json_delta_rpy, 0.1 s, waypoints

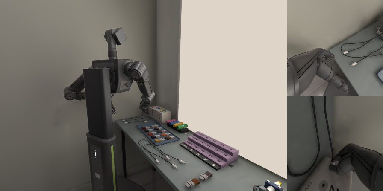R 607 51 56, 70 -34 -63, 40 91 -5, 3, tips 15 28 103, 13 49 106, 6 38 53, -8 36 47, -19 35 43. L 262 233 140, 9 -65 -75, -57 -65 50, 81, tips 13 10 103, 18 -89 104, 3 -90 105, -11 -90 102, -24 -88 86. Base. Camera -735 -808 574, 81 56 -19, 56 -83 -2

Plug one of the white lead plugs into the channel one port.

{"right": {"position": {"x": 3.1, "y": -3.3, "z": 0.2}, "rotation": {"roll": -0.3, "pitch": 0.3, "yaw": -0.2}, "grip": 0.00, "thumb": {"thumb_x": -1.1, "thumb_y": 15.2, "thumb_z": -5.7}, "index": {"index_x": 3.1, "index_y": -17.7, "index_z": -7.1}, "middle": {"middle_x": 0.0, "middle_y": 0.0, "middle_z": -0.1}, "ring": {"ring_x": 0.0, "ring_y": 0.1, "ring_z": -0.1}, "little": {"little_x": 0.7, "little_y": -0.6, "little_z": 0.9}}, "left": {"position": {"x": 0.5, "y": 0.1, "z": -0.2}, "rotation": {"roll": 0.0, "pitch": -0.2, "yaw": -0.3}}, "base": {"forward": 0.2, "left": 0.4, "turn_left": 0.0}}
